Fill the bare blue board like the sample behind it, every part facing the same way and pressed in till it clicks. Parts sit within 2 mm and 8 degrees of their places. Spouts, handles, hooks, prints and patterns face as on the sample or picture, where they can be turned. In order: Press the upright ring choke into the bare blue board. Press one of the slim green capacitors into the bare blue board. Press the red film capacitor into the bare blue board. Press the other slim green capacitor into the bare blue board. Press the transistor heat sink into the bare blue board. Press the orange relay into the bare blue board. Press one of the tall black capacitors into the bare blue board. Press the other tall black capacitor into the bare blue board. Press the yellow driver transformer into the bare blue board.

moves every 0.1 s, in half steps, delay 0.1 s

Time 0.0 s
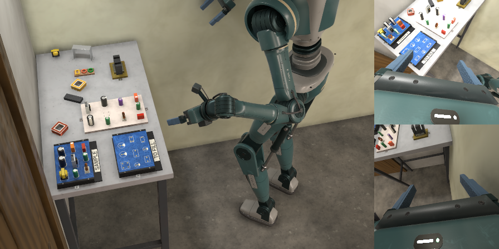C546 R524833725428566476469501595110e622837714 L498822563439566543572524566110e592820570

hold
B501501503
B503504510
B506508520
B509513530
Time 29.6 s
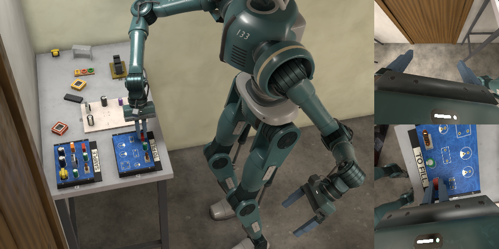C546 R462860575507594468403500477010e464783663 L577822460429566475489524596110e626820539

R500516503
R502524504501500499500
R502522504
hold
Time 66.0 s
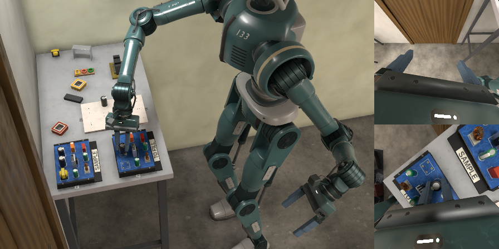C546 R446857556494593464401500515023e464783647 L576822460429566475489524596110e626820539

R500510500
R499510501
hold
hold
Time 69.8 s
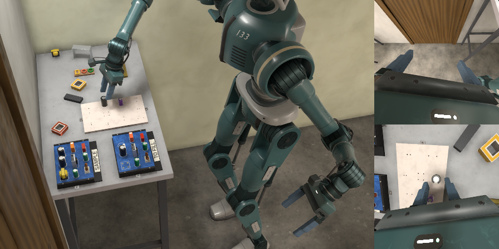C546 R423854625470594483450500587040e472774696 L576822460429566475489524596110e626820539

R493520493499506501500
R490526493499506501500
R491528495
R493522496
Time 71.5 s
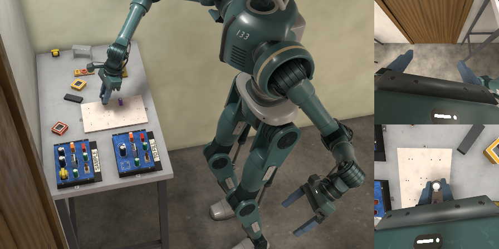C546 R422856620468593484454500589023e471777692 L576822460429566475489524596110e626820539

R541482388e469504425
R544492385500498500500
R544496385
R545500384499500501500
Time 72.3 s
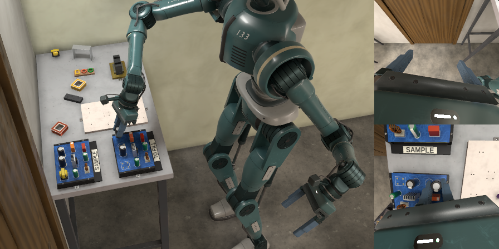C546 R441854570468593484453499588023e463783652 L577822460429566475489524596110e626820539

R508510480
R503504494
hold
hold
R500506500
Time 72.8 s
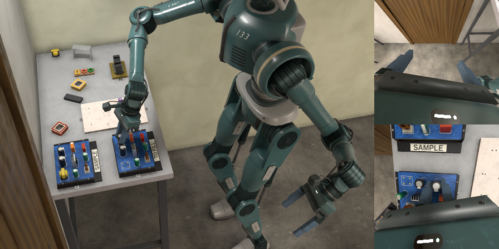C546 R442855567468593483452500588023e464783649 L577822460429566475489524596110e626820539

R500510500
R500512500501502501500
R500512500
R501510501500500500500
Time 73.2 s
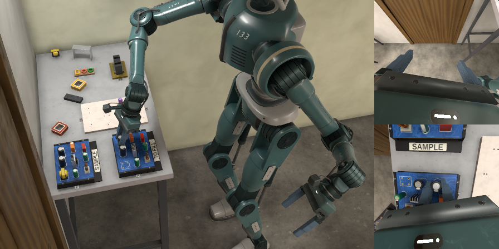C546 R442857567468593484453499588023e464784648 L577822460429566475489524596110e626820539

R501508501
R501508501
hold
hold
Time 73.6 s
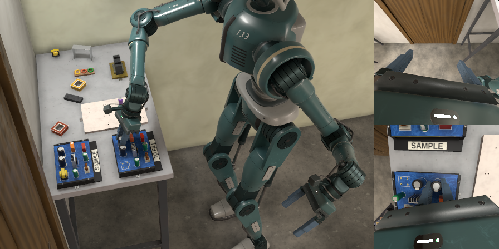C546 R442858567468593483453499588023e464785648 L577822460429566475489524596110e626820539

R500502500
hold
R500500500
R500498500500500500510
R500498500500500500508
hold
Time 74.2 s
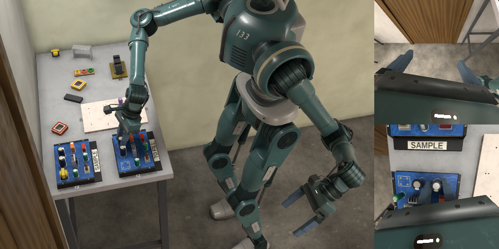C546 R443858567468593484453499588031e464785648 L576822460429566475489524596110e626820539

hold
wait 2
R500474500
R499448504500502500500
R494426521500508500500
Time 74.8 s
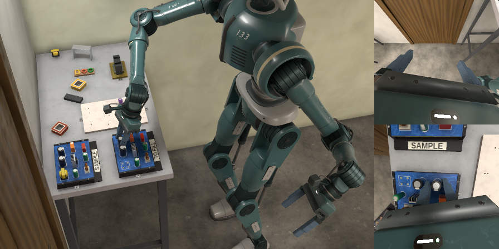C546 R443856567468593484453499588031e464784649 L576822460429566475489524596110e626820539

R486416544500518500500
R477430572500528500500
R472456592499534501500
R469474602500538503500e503478573
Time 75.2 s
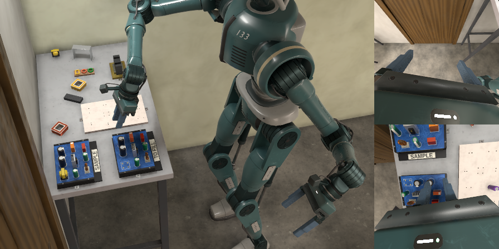C546 R439839579465593488468500595031e462775662 L577822460429566476489524596110e626820539

R467486606500542503500
R469492605500546503500
R470496603501548501517
R470498603501550501500
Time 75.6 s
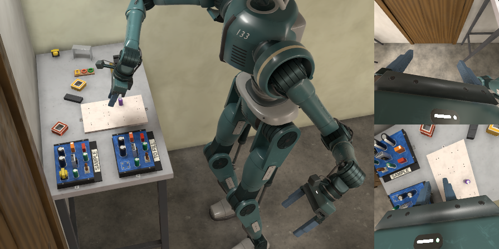C546 R432836602461592500501500600031e464773677 L577822460429566476489524596110e626820540

R471500602500550503500
R473502600500550503500e517494549
R473504600502552504500e517494543
R473502600503552503500e517496538
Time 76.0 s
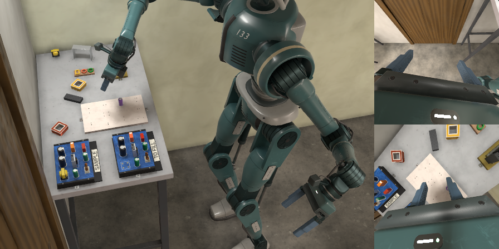C546 R426836622462592513534500594048e467772686 L577822460429566475489524596110e626820539

R473504600501550501500e518498536
R474504601501550501500e517496532
R474504601503550503500e517496529
R473504603503548503500e515498525
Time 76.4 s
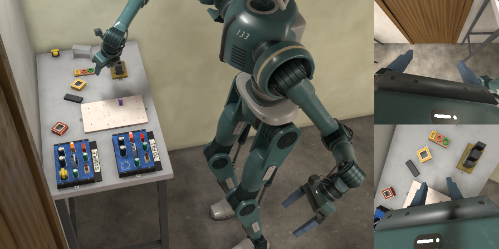C546 R419836647470591530571500571048e472771696 L576822460429566475489524596110e626820539

R473506603503546503500e517496526
R473506603501542501500
R473506603501540501500
R476506600503536500500
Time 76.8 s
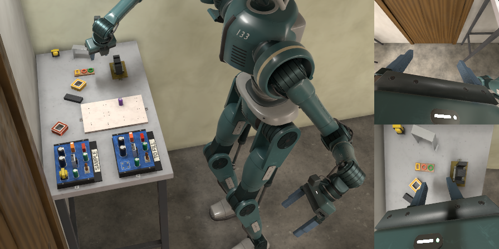C546 R414838668480590539589500546048e474771700 L576822460429566476489524596110e626820539

R477506593503528500500
R480504572501520501500
R486504547501512501500
R494502521
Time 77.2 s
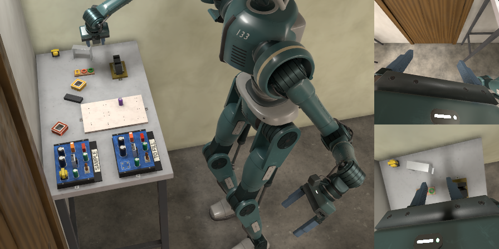C546 R409839687489589544597500525048e476771703 L576822460429566475489524596110e626820539

R497500506
R500500500500500500500
hold
hold
B504496503
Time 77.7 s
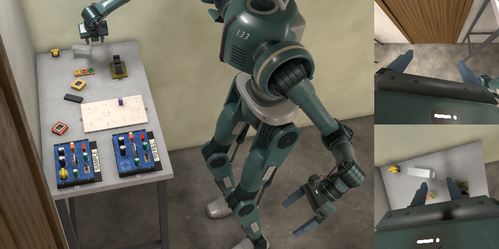C546 R408839690490589544597500522048e476771703 L576822460429566475489524596110e626820539

B510489509
B518481516
B524475521
B527471525
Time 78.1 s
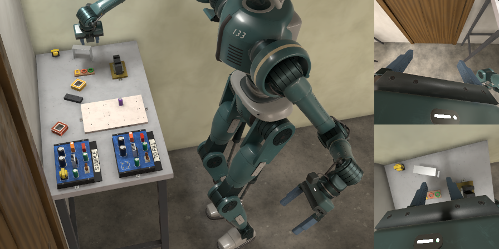C546 R398839688488589544597500526048e463771703 L575822464430566473486524596110e620820546

B529470526
B529471525
B526473523
B520478519
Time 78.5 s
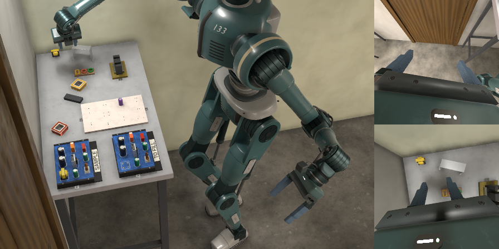C546 R375839682485589543594500533048e440771702 L569822472433566468478524595110e608820558

B514485513
B507493507
hold
hold
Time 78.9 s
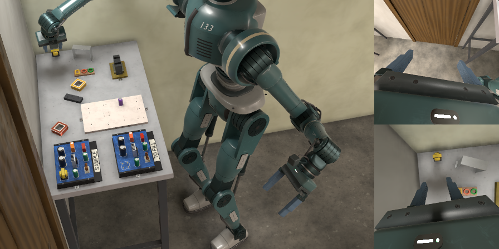C546 R366839678484589542593500537048e432771701 L566822476434566465475524594110e604820561

hold
hold
hold
hold
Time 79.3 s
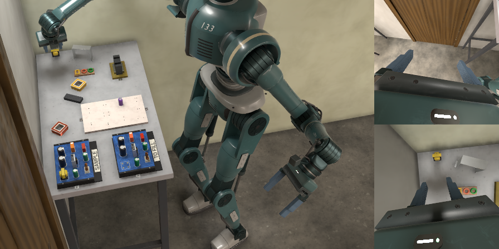C546 R366839678483589542593500536048e432771701 L567822475434566465475524594110e604820561

R500502503
R496514516501502501500
R491528530503504500500
R486544550504510501500
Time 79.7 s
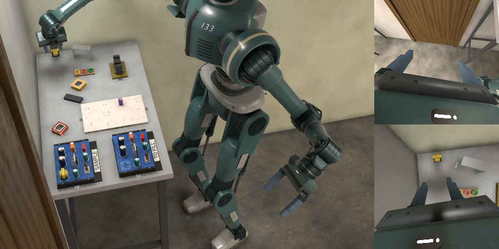C546 R365842682484589544594500535048e432772701 L567822476434566465475524594110e604820561

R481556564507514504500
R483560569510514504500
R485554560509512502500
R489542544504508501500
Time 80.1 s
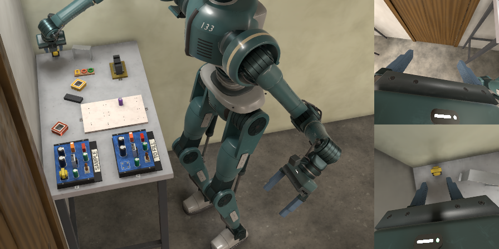C546 R362855696487585550597500525048e432778697 L567822476434566465475524594110e604820561

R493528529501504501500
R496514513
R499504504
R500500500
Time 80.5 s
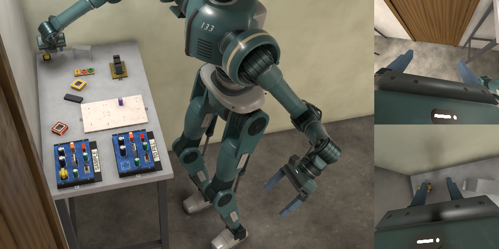C546 R361859700488585551597500523048e431780695 L567822476434566465475524594110e604820561

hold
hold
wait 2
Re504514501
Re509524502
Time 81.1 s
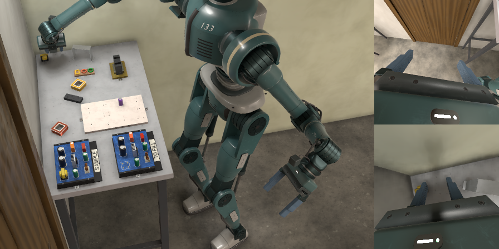C546 R361858700487585551597500523048e432781696 L567822476434566465475524594110e604820561

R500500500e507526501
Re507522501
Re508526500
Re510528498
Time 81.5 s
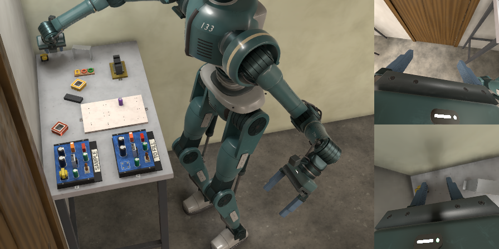C546 R361858700488585551597500523048e434787696 L567822476434566465475524594110e604820561

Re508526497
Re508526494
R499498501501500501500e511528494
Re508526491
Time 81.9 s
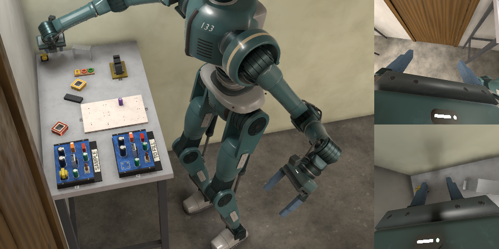C546 R361858700488585551597500523048e436793695 L567822475434566465475524594110e604820561

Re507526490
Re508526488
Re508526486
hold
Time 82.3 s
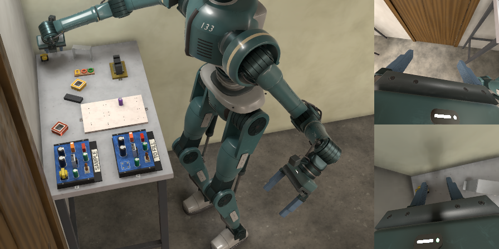C546 R361858700488585551597500523048e438797693 L567822476434566465475524594110e604820561

hold
hold
R498498493501480499500
R497496486500460497500e513486545
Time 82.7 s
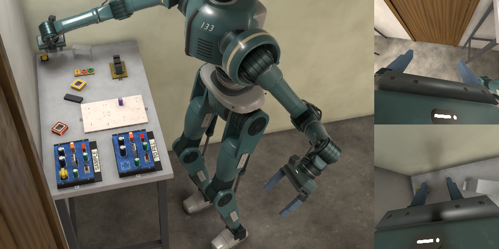C546 R360858699485585551596500529048e439799694 L567822475434566465475524594110e604820561

R497496483500446494500e515474557
R497498483501434493500
R492500482503424494500
R488500483503420494500
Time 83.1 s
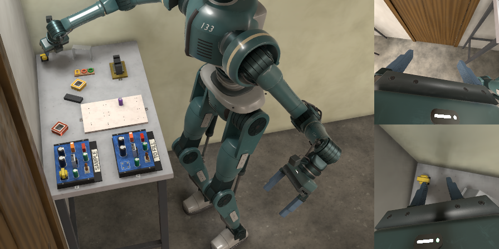C546 R359858696466585540571495571048e444794706 L567822476434566465475524594110e604821561

R485500486504418496500
R484502491504418496500
R481504496506422497500
R479504499506428497500
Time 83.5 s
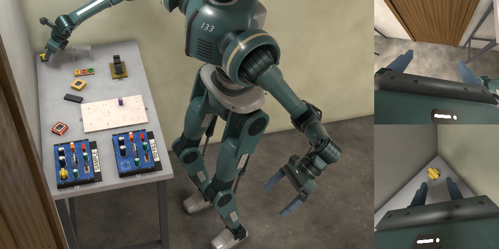C546 R356858693451586516517491598048e448788714 L567822476434566465475524594110e604821561

R480504501504440498500
R482502502504454501500
R492502503503474500500
hold
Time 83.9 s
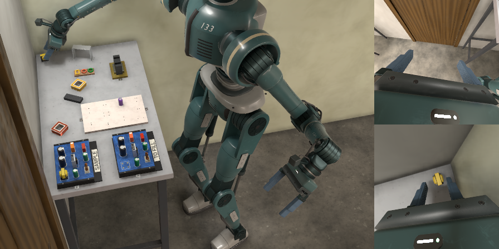C546 R352859694448586501482488598048e448787715 L567822476434566465475524594110e604821561

R500500500
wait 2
R497504500
R494510500500498500500
R492516500
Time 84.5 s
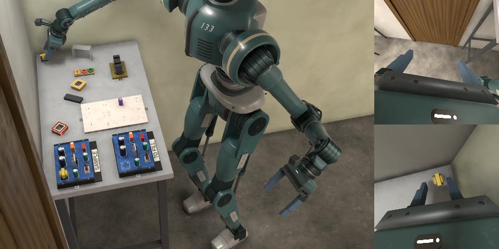C546 R352859694449586501482488598048e448787715 L567822476434566465475524594110e604821561

R489520500
R489520500
R490516502
R493512502500498500500
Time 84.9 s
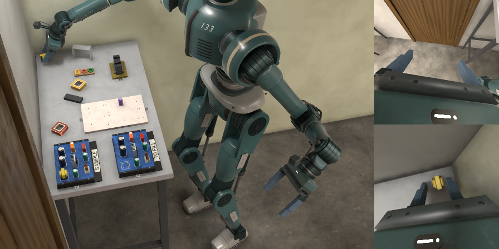C546 R349864694449586500481488597048e446790711 L567822476434566465475524594110e604821561

R494508500
hold
hold
R500498500500500500460
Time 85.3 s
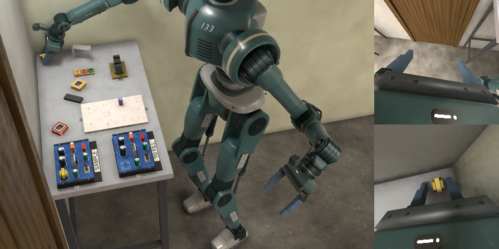C546 R349865694449586500480488597048e445791710 L567822476434566465475524594110e604821561

R500500500500500500460
R500500500500500500460
R500500500500500500466
hold
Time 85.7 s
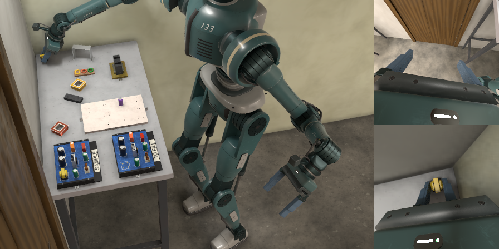C546 R349865694449586500480488597027e445791710 L567822476434566465475524594110e604821561

hold
hold
hold
R505482483
R510466460500496500500
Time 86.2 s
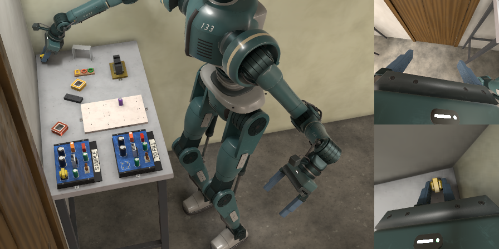C546 R349864693449586500480488597026e446791711 L567822476434566465475524594110e604821561

R517460426499488499500
R521466397497480500500
R524472386497474500500
R528478381499470499500
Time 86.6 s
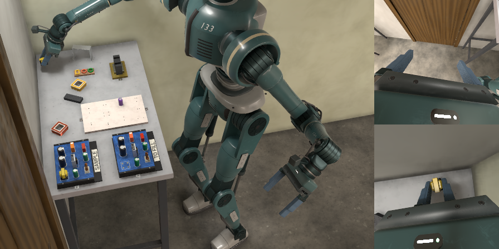C546 R353856672449586492467490594026e445789711 L567822476434566465475524594110e604821561

R532482383499468499500
R534484384497468500500
R541484388497466497500
R550484391497464497500
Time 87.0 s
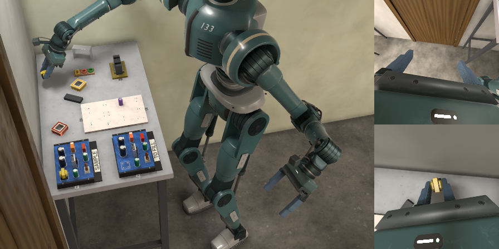C546 R362852647454586479445491583026e443791707 L567822476434566465475524594110e604821561

R557484394499462499500
R564486398499462499500
R571484405497462497500
R577484411497462497500
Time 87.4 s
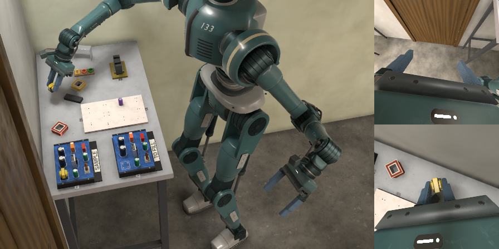C546 R376849624464586465423493564026e441794703 L567822476434566465475524594110e604821561

R580484413497460497500
R584486415498460496500
R587486417500462497500e489506474
R586486419499462499500e487506469
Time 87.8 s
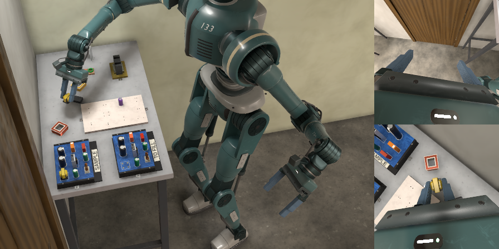C546 R394845606477587456408495538026e439795698 L567822476434566465475524594110e604820561

R586486419497462497500
R586488419498464496500
R586488416500464497500
R584488415500466497500
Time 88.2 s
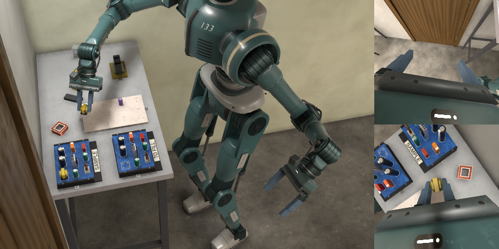C546 R414843587492586450401497511026e437799687 L567822476434566465475524594110e604820561

R581490412500468497500
R577492411500470497500
R574498408500472497500
R571500405500474497500
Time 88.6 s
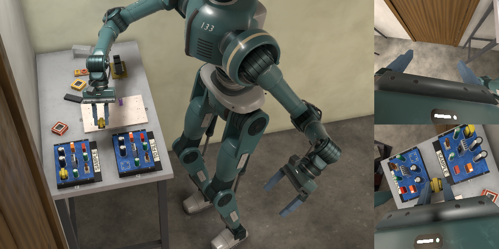C546 R431841568506587450401499487026e435802669 L567822476434566465475524594110e604820561

R570508404500482500500
R567522407500488500500
R556546421
R542564440
